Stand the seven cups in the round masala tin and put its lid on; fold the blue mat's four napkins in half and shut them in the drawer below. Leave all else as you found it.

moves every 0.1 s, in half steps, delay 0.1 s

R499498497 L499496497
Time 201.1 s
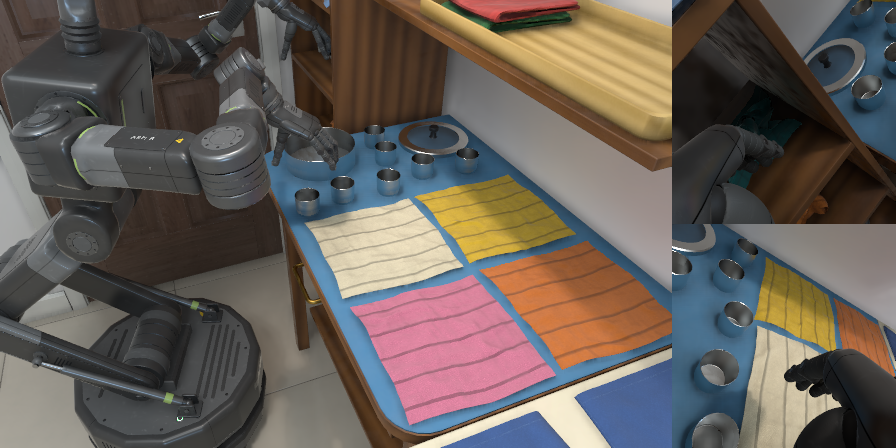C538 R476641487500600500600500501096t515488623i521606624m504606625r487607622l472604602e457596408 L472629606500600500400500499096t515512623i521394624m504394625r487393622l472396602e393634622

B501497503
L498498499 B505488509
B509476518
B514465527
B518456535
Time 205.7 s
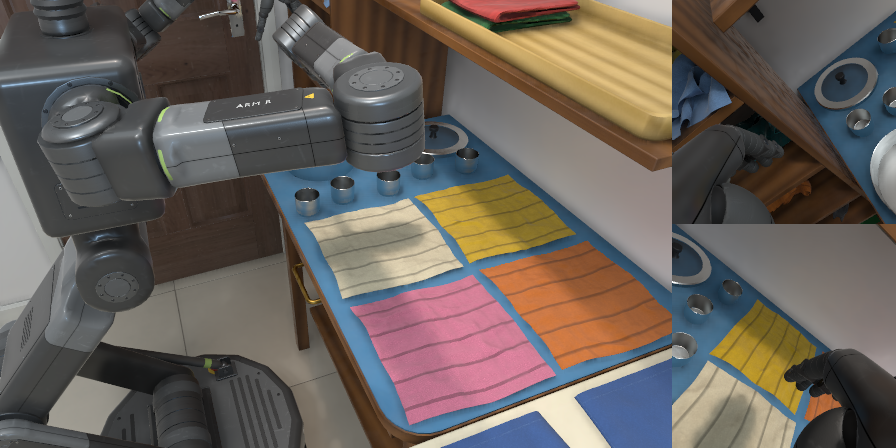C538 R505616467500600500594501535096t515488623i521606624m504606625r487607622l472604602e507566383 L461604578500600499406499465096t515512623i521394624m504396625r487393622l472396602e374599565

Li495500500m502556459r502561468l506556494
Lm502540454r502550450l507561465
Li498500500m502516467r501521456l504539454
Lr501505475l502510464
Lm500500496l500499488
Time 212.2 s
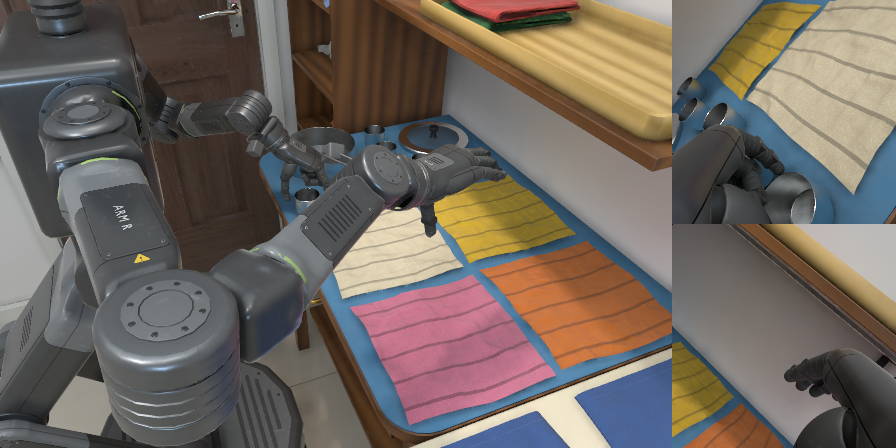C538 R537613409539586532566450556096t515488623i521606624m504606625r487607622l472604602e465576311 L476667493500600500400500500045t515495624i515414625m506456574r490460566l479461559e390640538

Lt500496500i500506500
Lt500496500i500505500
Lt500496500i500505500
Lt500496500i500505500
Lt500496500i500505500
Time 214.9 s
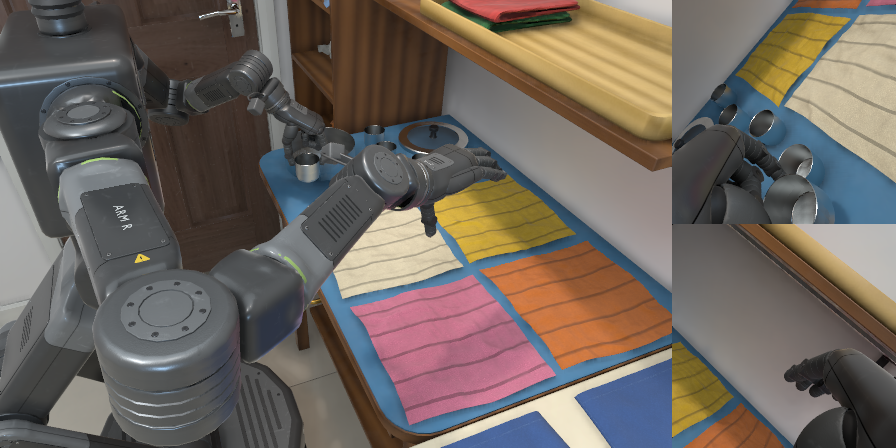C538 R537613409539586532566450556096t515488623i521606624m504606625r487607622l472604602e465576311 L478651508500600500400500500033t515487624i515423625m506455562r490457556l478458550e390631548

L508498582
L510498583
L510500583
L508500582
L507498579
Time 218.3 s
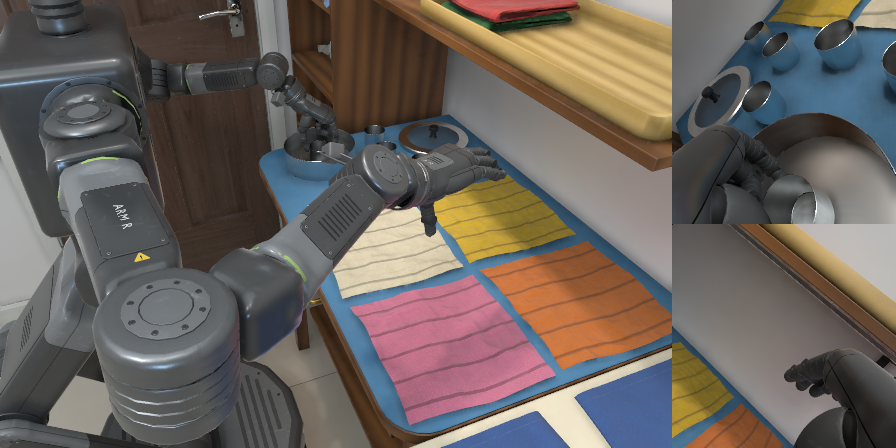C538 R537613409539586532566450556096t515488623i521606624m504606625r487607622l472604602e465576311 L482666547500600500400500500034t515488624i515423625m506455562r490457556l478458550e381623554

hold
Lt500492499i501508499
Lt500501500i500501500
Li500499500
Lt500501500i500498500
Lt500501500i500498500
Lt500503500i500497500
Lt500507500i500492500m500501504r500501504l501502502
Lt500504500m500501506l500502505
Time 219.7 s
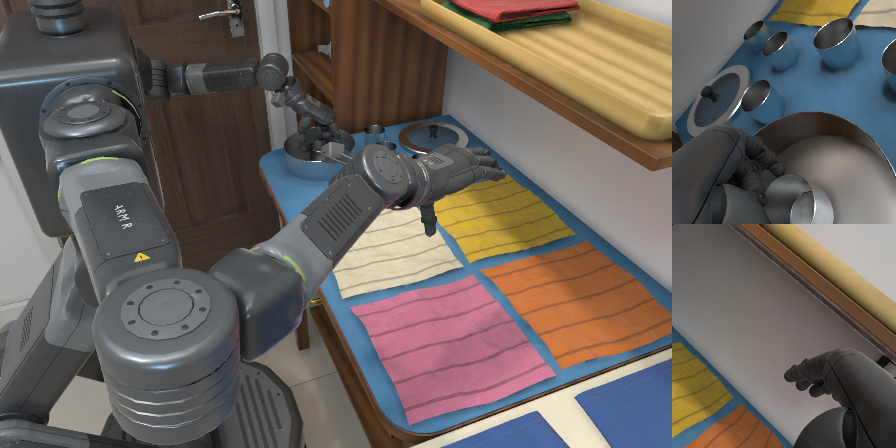C538 R537613409539586532566450556096t515488623i521606624m504606625r487607622l472604602e465576311 L482667547500600500400500500044t515494624i515413625m506456573r490459563l478461558e381623554

hold
hold
L500494500r500501501
L500488500
L500476500
L500468500
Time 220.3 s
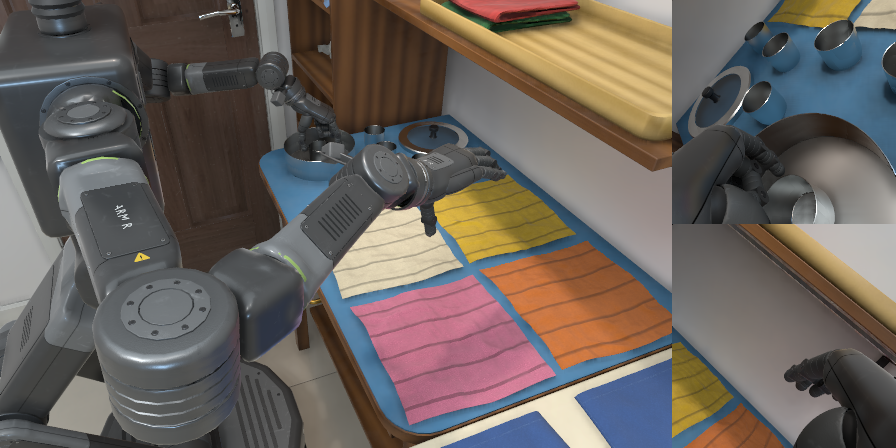C538 R537613409539586532566450556096t515488623i521606624m504606625r487607622l472604602e465576311 L482665547500600500400500500044t515494624i515413625m506456574r490460566l479461559e381622555

L501462494500502500500
L504462486500504500500
L511470470500508500500
L515480454500514500500
L520490437500520500500
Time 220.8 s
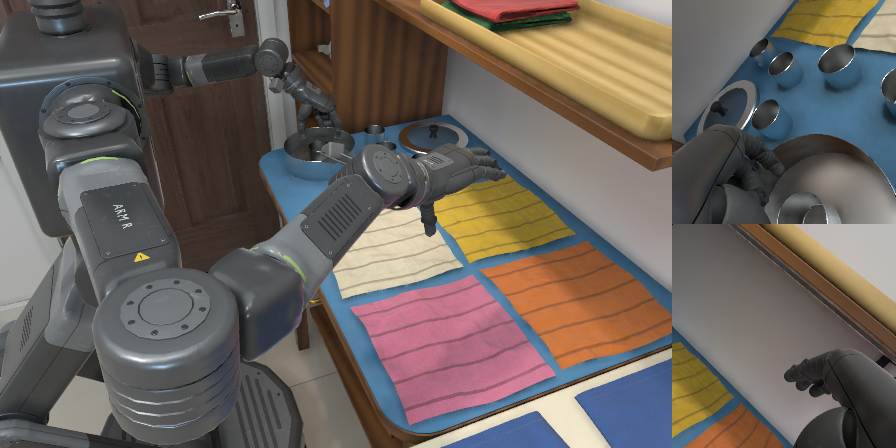C538 R537613409539586532566450556096t515488623i521606624m504606625r487607622l472604602e465576311 L484656542500600500400500505044t515494624i515413625m506456574r490460566l479461559e384621556

L525496426500522500500
L528498419498524499500
L526498418498524499500
L526498420500524500500
L525498421500524500500
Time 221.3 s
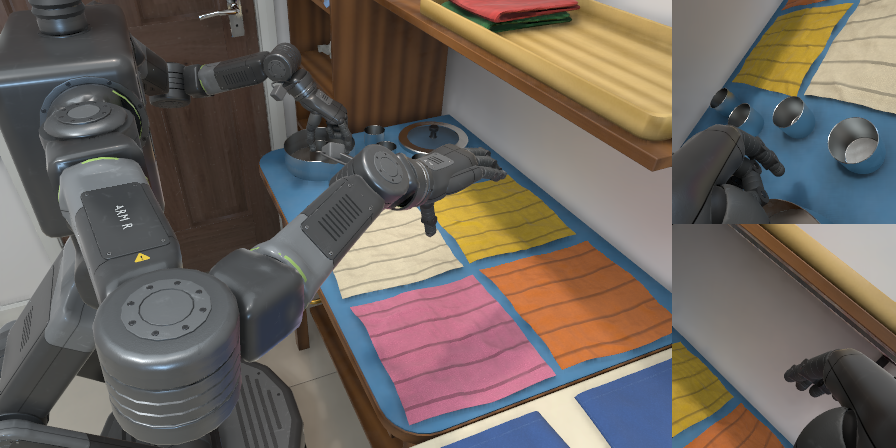C538 R537613409539586532566450556096t515488623i521606624m504606625r487607622l472604602e465576311 L490656521500600500403500526044t515494624i515413625m506456574r490460566l479461559e397627551

L524498430500520500500
L519500441500518500500
L514498458498514499500
L509498473498508499500
L503498488
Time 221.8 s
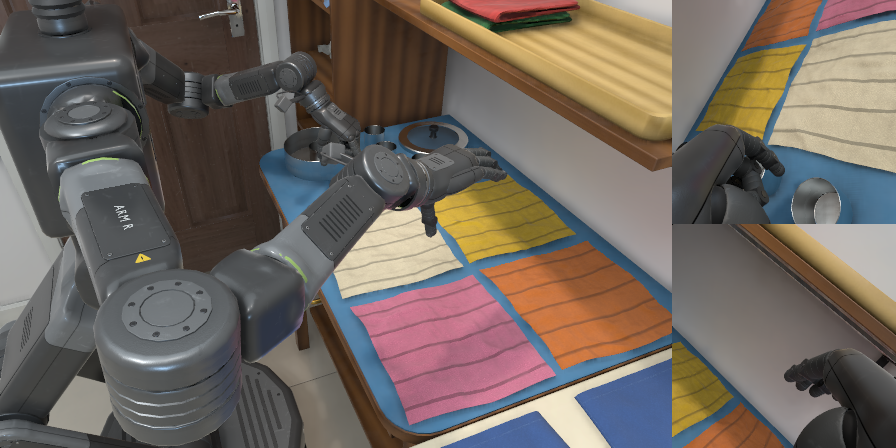C538 R537613409539586532566450556096t515488623i521606624m504606625r487607622l472604602e465576311 L495656505500600500409500541044t515494624i515413625m506456574r490460566l479461559e406630546

hold
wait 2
L499500502
hold
L498500504
hold
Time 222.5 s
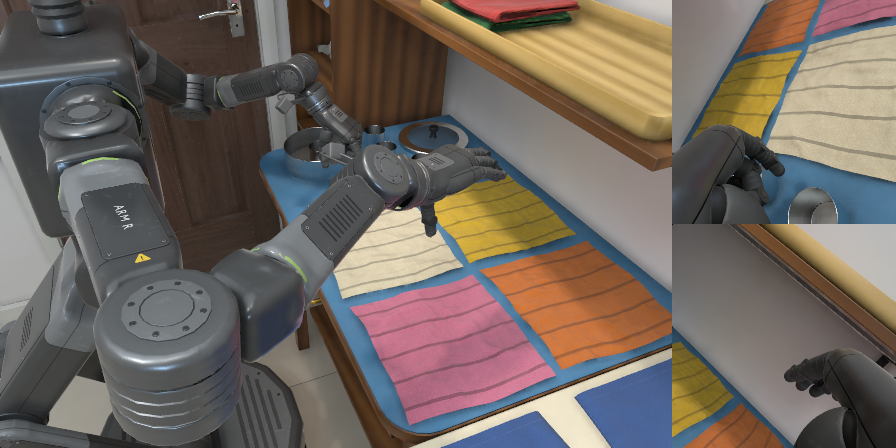C538 R537613409539586532566450556096t515488623i521606624m504606625r487607622l472604602e465576311 L496656504500600500409500542044t515494624i515413625m506456574r490460566l479461559e406630546

hold
hold
L499504502t500504500i501495500
L499508502
L500516500i500496500
L500522500
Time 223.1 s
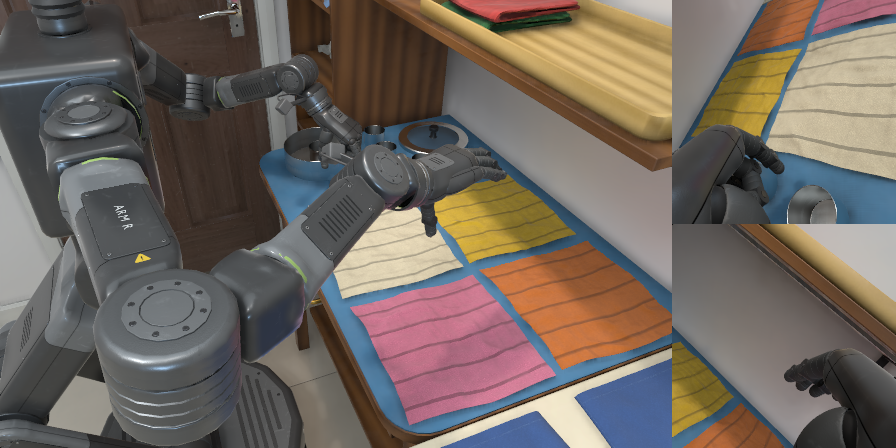C538 R537613409539586532566450556096t515488623i521606624m504606625r487607622l472604602e465576311 L496657505500600500409500542050t515497624i515409625m506456574r490460566l479461559e406631545

L500528500t500501500
L497528501
L497528501
L499526502
L500518500
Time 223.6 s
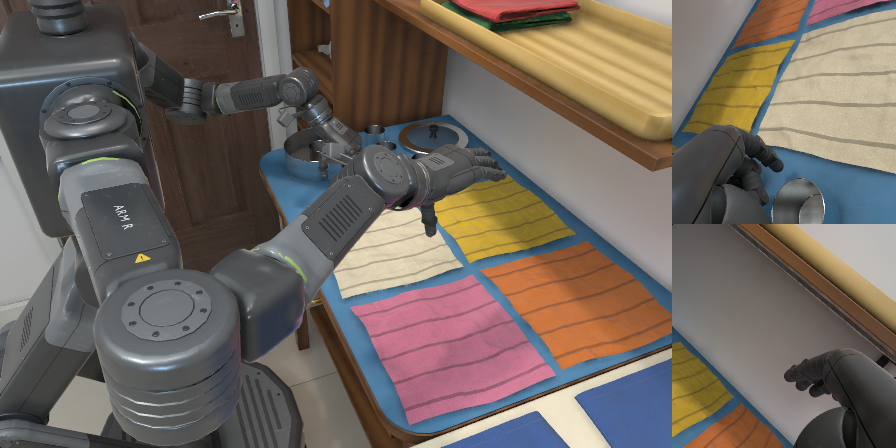C538 R537613409539586532566450556096t515488623i521606624m504606625r487607622l472604602e465576311 L496665505500600500409500542051t515498624i515408625m506456574r490460566l479461559e404633544

L500510500
hold
L499502502
hold
hold
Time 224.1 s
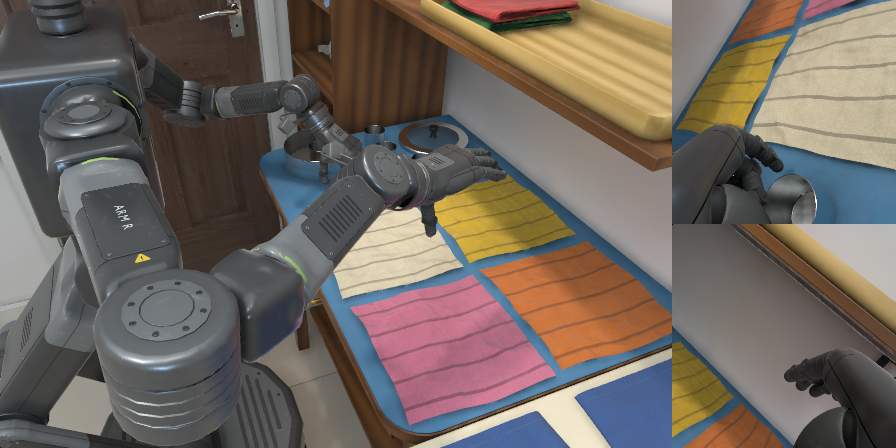C538 R537613409539586532566450556096t515488623i521606624m504606625r487607622l472604602e465576311 L496667505500600500409500542051t515498624i515408625m506456574r490460566l479461559e403633543

hold
hold
L498496499
hold
hold
L499498502
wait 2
Lt500495500i500505500
hold
Lt500495500i500505500
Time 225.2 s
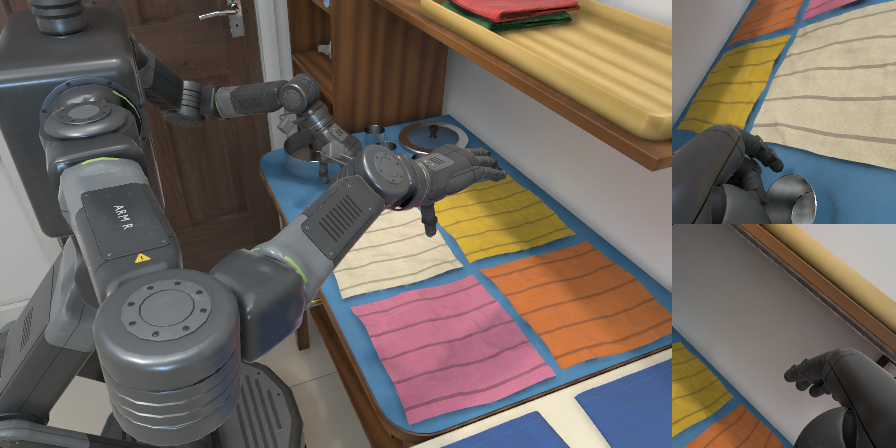C538 R537613409539586532566450556096t515488623i521606624m504606625r487607622l472604602e465576311 L496667504500600500409500542048t515496624i515411625m506456574r490460566l479461559e403633544

Lt500495500i500505500
Lt500495500i500505500
Li500505500
Lt500496500i500505500
Lt500496500i500505500
Li500505500
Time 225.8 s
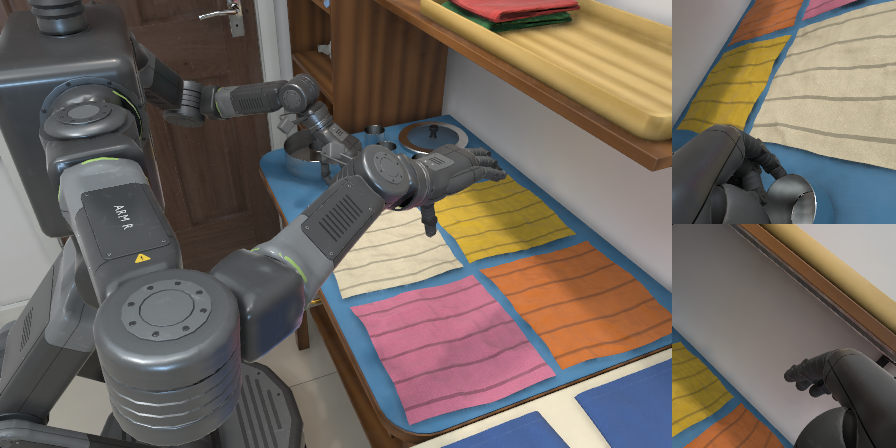C538 R537613409539586532566450556096t515488623i521606624m504606625r487607622l472604602e465576311 L496667505500600500409500542035t515488624i515420625m506456574r490460566l479461559e403633544

Lt500499500i500502500
Lt501495500i501505500m500500499r500500499l500499499
Lt501490499i501509499m500500497r500500497l500500498
Lt500489499i501511499l501500497
Lt500487499i501512499m500500497r500500497l501499497
Li501513499m500500497r500500497l501499497
Lm500500497r500500497
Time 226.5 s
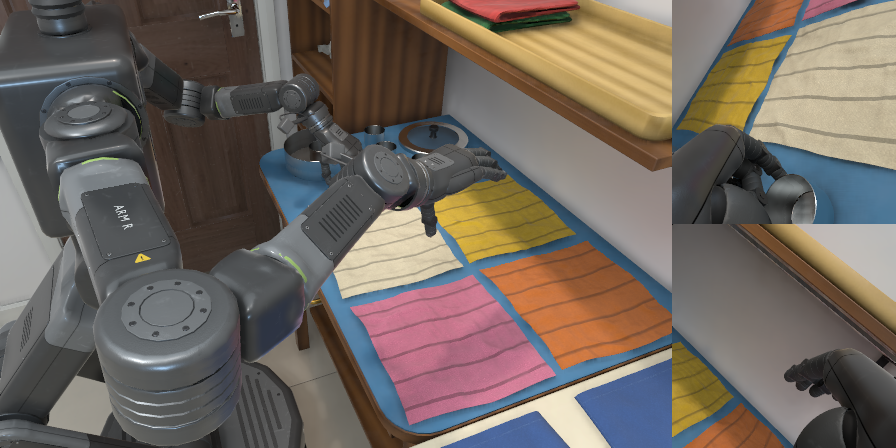C538 R537613409539586532566450556096t515488623i521606624m504606625r487607622l472604602e465576311 L496667504500600500409500542033t515486624i515422626m506456570r490460562l479460556e403633544

Li501512498m500500497r500500497l500500498
L499496502
L499490502m500500497r500499497l500500498
L499480502
L499470502
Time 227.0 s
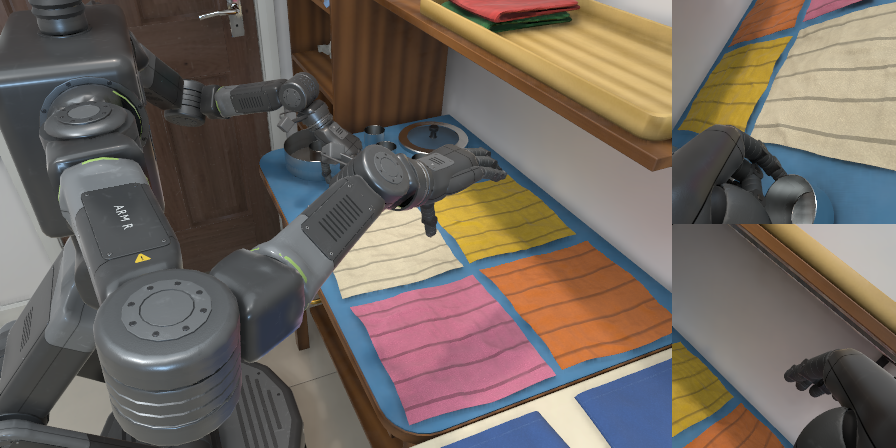C538 R537613409539586532566450556096t515488623i521606624m504606625r487607622l472604602e465576311 L496665505500600500409500542033t515487625i515422625m506456566r490459558l479460553e404633544

L499460502t501487498m500499497r500499498l500499499
L499452502
L500450511500502500500
L499456523500506500500t501488499r499499499l500499499
L496468544500508500500
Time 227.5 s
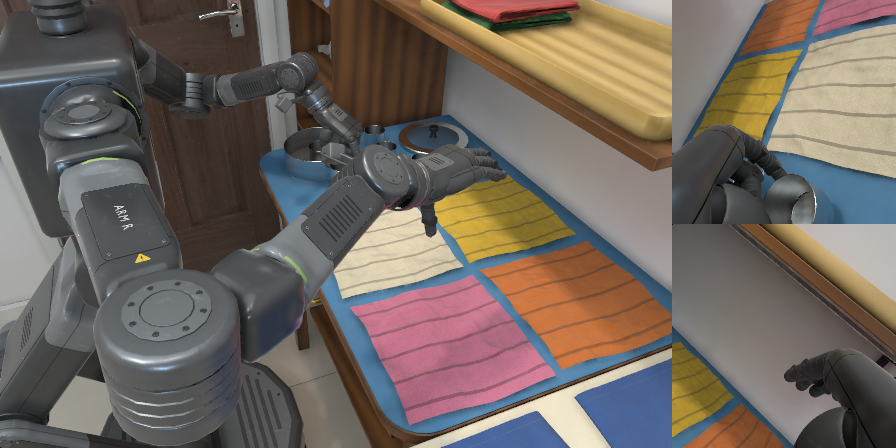C538 R537613409539586532566450556096t515488623i521606624m504606625r487607622l472604602e465576311 L496653507500600500410500543033t515486624i515422625m506455563r490458556l478459552e406628547

L495482563500510500500
L495488578500512500500
L493496586500514500500
L493498593500516500500
L493500593500516500500
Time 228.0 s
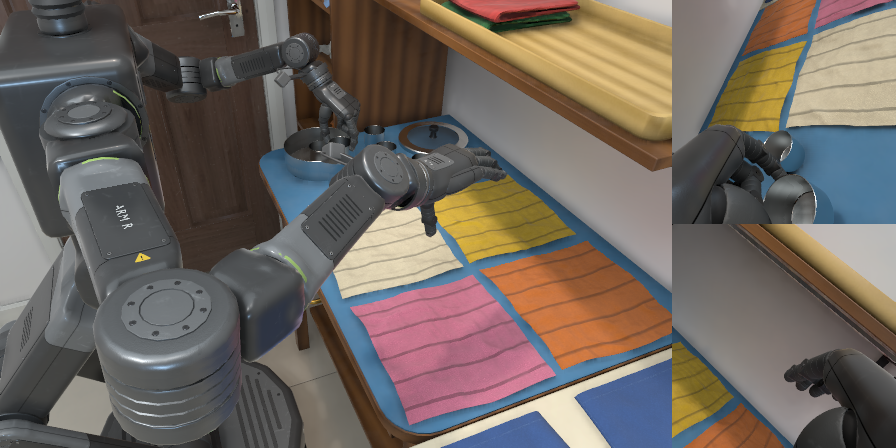C538 R537613409539586532566450556096t515488623i521606624m504606625r487607622l472604602e465576311 L494651528500600500416500554033t515487624i515422625m506455563r490458556l478458551e402621554

L495498593500514500500
L494498591500514500500
L494498585500514500500
L495498574500514500500
L496498555502510501500
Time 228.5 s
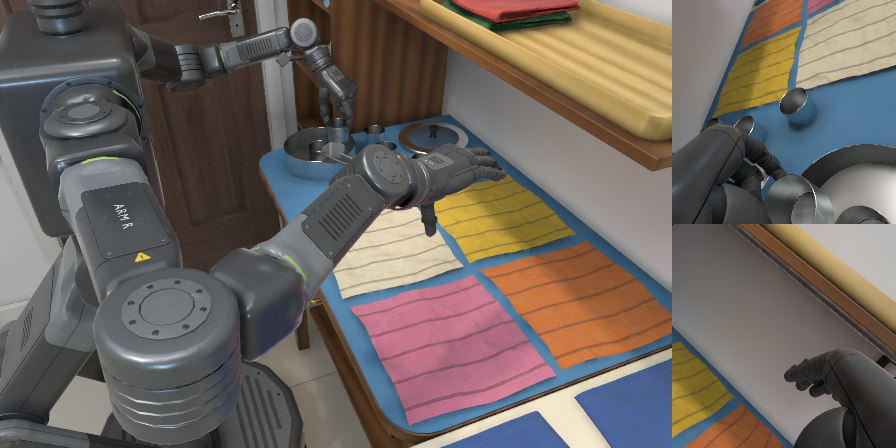C538 R537613409539586532566450556096t515488623i521606624m504606625r487607622l472604602e465576311 L493651551500600499424501565033t515487624i515422625m506455563r490458556l478458551e402616557

L497498533502506501500
L497500516
L499498506
hold
hold
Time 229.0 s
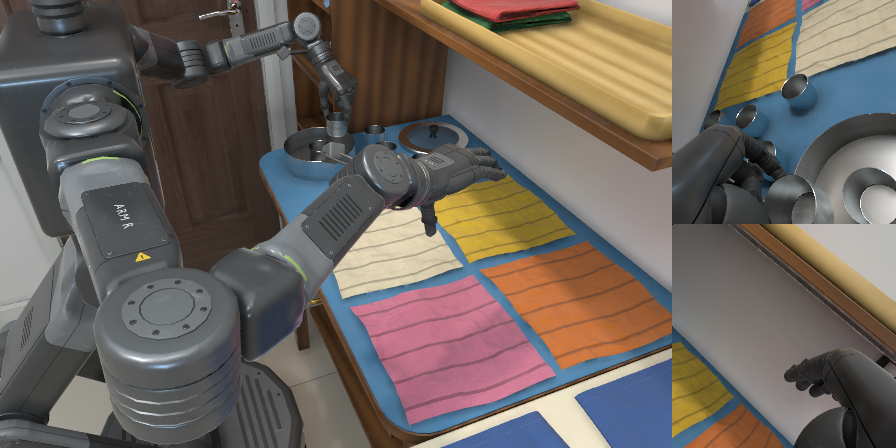C538 R537613409539586532566450556096t515488623i521606624m504606625r487607622l472604602e465576311 L493651556500600500426500567033t515487624i515422625m506455563r490458556l478458551e404615558

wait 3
Lt502487499r500499500
hold
hold
L498504499
L498510499
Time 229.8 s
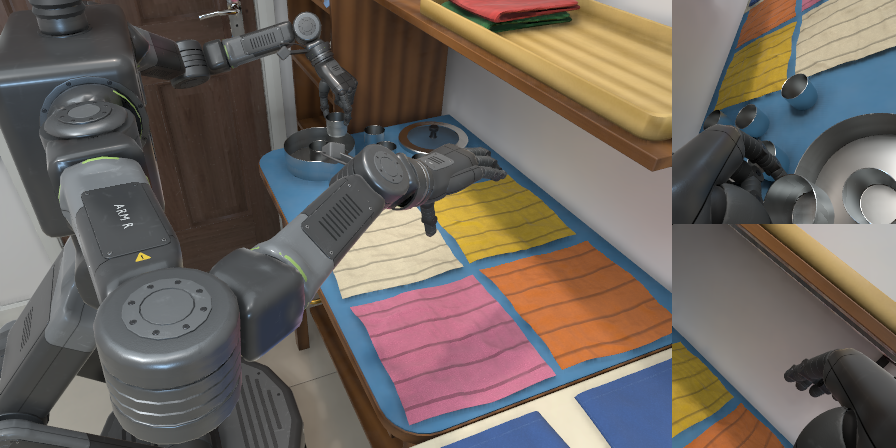C538 R537613409539586532566450556096t515488623i521606624m504606625r487607622l472604602e465576311 L493651556500600500426500567033t516486625i515422625m506455563r490457556l478458551e404615558

L500520500
L500528500501500498500
L498534499
L497534501
L499532502
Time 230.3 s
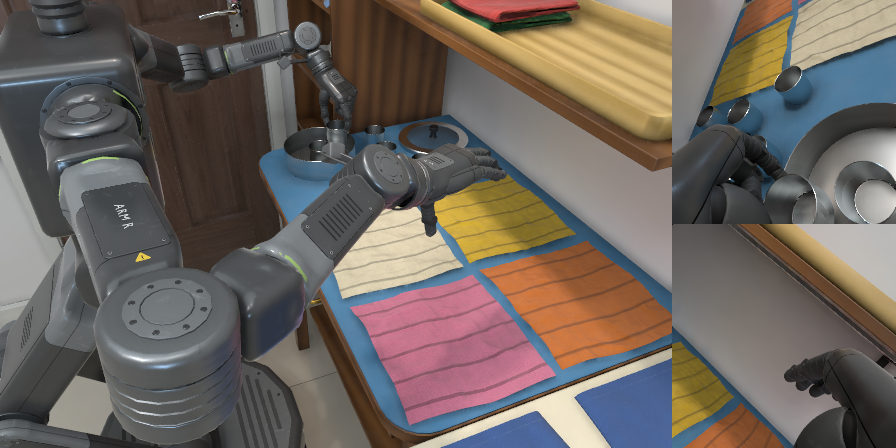C538 R537613409539586532566450556096t515488623i521606624m504606625r487607622l472604602e465576311 L493658556500600500426500567033t516486625i515422625m506455563r490457556l478458551e403618556

L500532500
L501528498
L498520499
L498512499
L500506500
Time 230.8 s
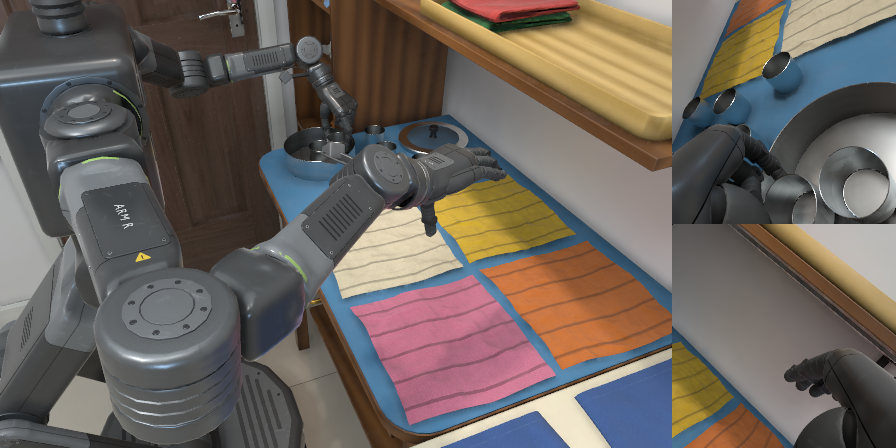C538 R537613409539586532566450556096t515488623i521606624m504606625r487607622l472604602e465576311 L493666556500600500426500567033t516486625i515422625m506455563r490457556l478458551e403620555

hold
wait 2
Lt500494499i501506499
Lt499500500i500500501
Lt500501500i500499500
Lt500501500i500498500
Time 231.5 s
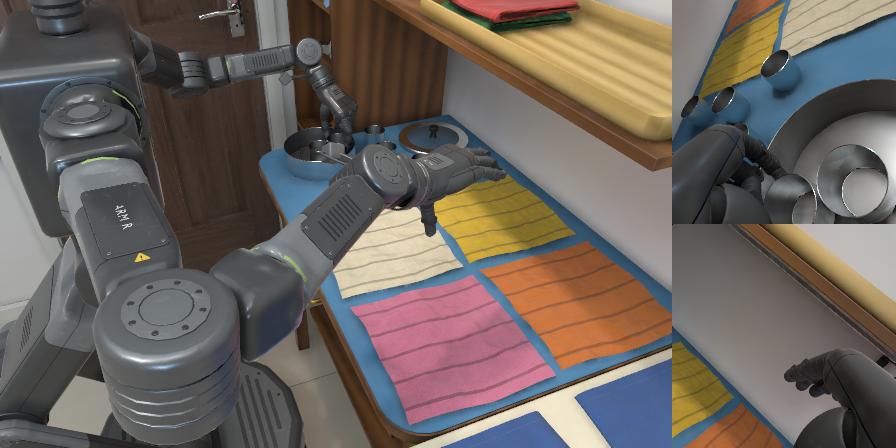C538 R537613409539586532566450556096t515488623i521606624m504606625r487607622l472604602e465576311 L493666556500600500426500567035t516488624i515421626m506455563r490457556l478458551e403620555

Lt500502500i500498499
Lt500503500i500497500
Lt500504500i500495500m500501504r500502503l500501503
Lt500502500m500501506r500503504
Lm500500506r500502506l501502506
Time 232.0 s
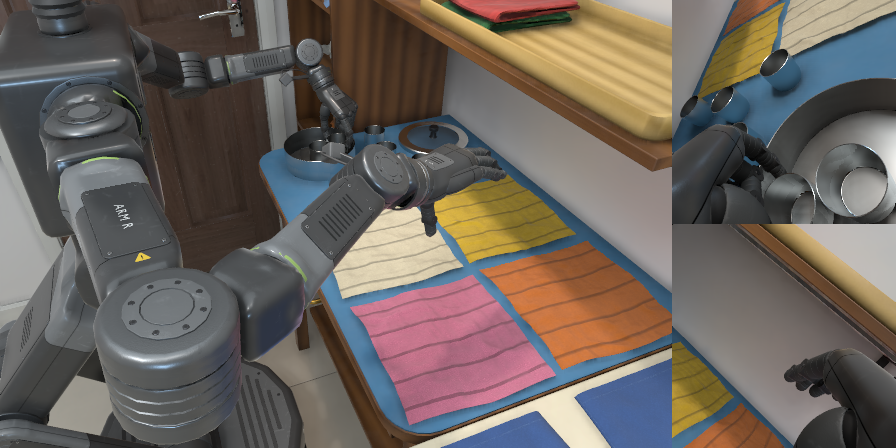C538 R537613409539586532566450556096t515488623i521606624m504606625r487607622l472604602e465576311 L493666556500600500426500567041t516492624i515416625m506456566r490459558l478459553e403620554

Lm500500506
Lt499500500m500500505l500500503
Lm500501504r500500502l500500502
Lm500500503r500500502
Lr500500502
Lm500500501r500500502l501500501
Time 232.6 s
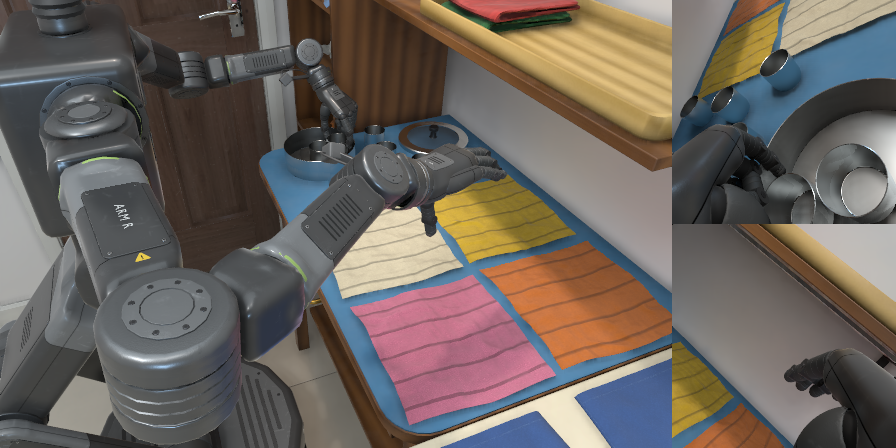C538 R537613409539586532566450556096t515488623i521606624m504606625r487607622l472604602e465576311 L493666556500600500426500567041t515492624i515415625m506456574r490460564l478461558e403620554

L497496501r500500502
L497490501
L498482499
L500470500
L501464498
L505462493498496499500
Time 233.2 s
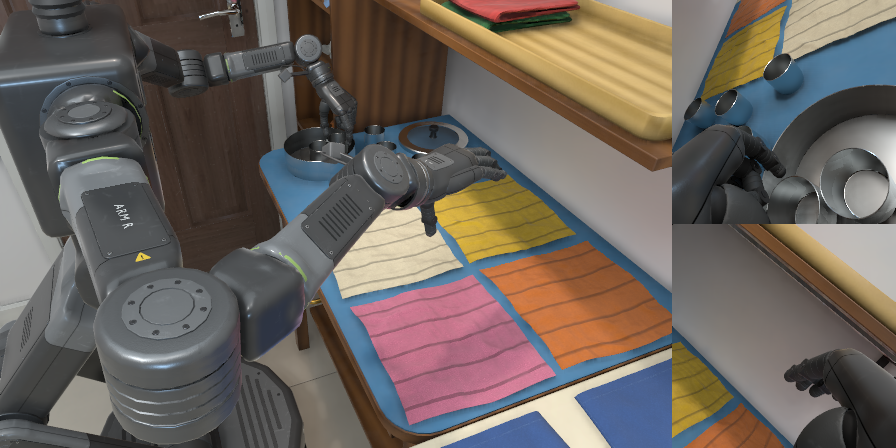C538 R537613409539586532566450556096t515488623i521606624m504606625r487607622l472604602e465576311 L493662556500600500426500567041t515492624i515415625m506456574r490460566l479461559e403619556

L511466485498490499500
L515476474500482500500
L522486464500476500500
L526494459500472500500
L530498456500468500500
